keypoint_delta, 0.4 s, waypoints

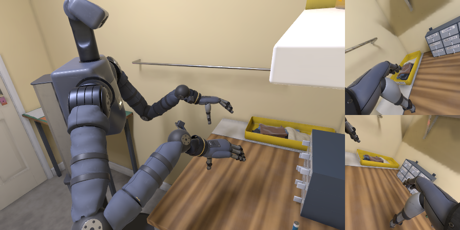R 147 486 593, 30 93 23, 93 -34 13, 96, tips 15 -13 123, 21 105 124, 4 106 125, -13 107 122, -28 105 102. L 197 467 899, 42 90 -12, -91 41 -9, 96, tips 15 12 123, 21 -106 124, 4 -106 126, -12 -107 121, -28 -104 103. Base. Camera 768, -4 44 90, 100 8 0

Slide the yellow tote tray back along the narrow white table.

done
